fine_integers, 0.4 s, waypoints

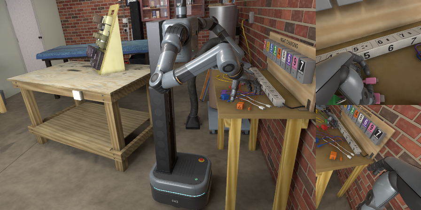R 422 -431 1058, 3 17 -99, 70 70 14, 96, tips 17 -13 122, 29 106 123, 6 107 125, -18 107 121. L 466 307 865, 1 -42 -91, -98 -20 8, 12, tips 18 -27 107, 26 -66 109, 6 -44 75, -13 -40 67. Base. Camera 405 -1438 1438, -33 86 -39, 94 33 -8
42154,-43141,105822,-11727,-28610,-2544,9600,1684,-1270,12193,2906,10596,12350,560,10700,12461,-1797,10679,12108,46580,30670,86542,21729,-17311,3990,1153,1773,-2707,10679,2572,-6610,10861,560,-4411,7533,-1311,-4040,6690,0,0,0

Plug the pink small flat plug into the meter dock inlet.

42174,-43131,105812,-11725,-28607,-2547,9600,1682,-1267,12194,2905,10593,12350,560,10697,12462,-1797,10676,12109,46524,30769,85674,21766,-17307,3954,1275,1661,-2582,10793,2557,-6544,10862,560,-4361,7521,-1312,-4038,6649,1,0,-3
